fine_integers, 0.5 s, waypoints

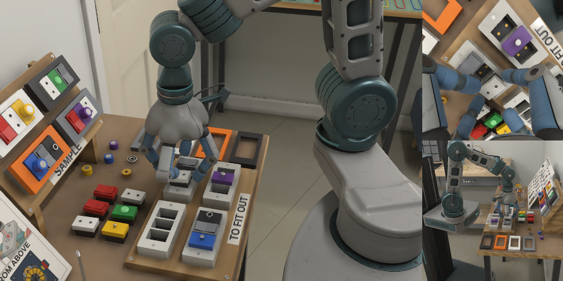R 416 54 920, -1 0 -100, -29 96 0, 48, tips 0 -33 129, 33 0 158, 0 34 127, -32 0 157. Base. Camera 37 584 1453, 41 -70 -58, -86 -51 0
41620,5411,91960,4609,-30991,37,4758,0,-3289,12851,3277,0,15791,0,3368,12749,-3238,0,15748,0,0,0

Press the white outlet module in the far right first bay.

44599,6402,92511,4749,-31059,-17,4773,0,-3301,12859,3088,0,15698,0,3309,12768,-3235,0,15741,-9,0,3
